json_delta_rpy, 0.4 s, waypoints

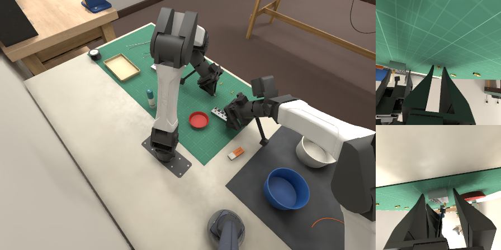R 329 196 835, -1 68 -73, -100 -1 1, 54. L 400 351 835, 17 -69 -70, 97 24 -1, 18. Camera -107 47 1453, 41 37 -83, 66 -75 0

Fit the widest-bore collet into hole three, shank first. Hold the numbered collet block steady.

{"right": {"grip": 0.39}, "left": {"position": {"x": 0.1, "y": 0.1, "z": 0.0}, "grip": 0.00}}
